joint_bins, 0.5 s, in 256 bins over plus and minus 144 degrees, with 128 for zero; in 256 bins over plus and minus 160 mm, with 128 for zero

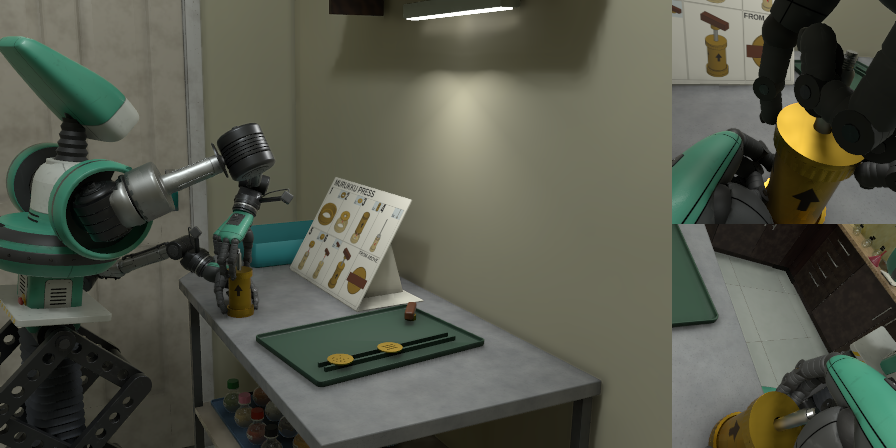R joints 123 24 -120 98 -48 100 30, 383 -111 958, 0 2 -100, -86 -52 -1, 57, tips 15 10 124, 24 83 125, 6 82 125, -10 41 66, -22 39 60. L joints 23 25 -48 122 27 -53 64, 387 -108 866, -15 -72 -68, -98 21 0, 40, tips 15 -9 125, 15 -83 126, 6 -44 73, -10 -40 65, -21 -39 58. Torso joints 238. Base. Camera -367 -1594 1424, 56 80 -21, 82 -57 0

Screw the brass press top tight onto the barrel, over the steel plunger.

128 128 128 128 128 128 128 105 129 149 124 127 117 127 128 121 126 128 128 125 128 128 125 128 128 128 128 128 128 128 63 129 121 126 128 136 126 128 128 124 128 128 125 129 128 126 128 128 128 128
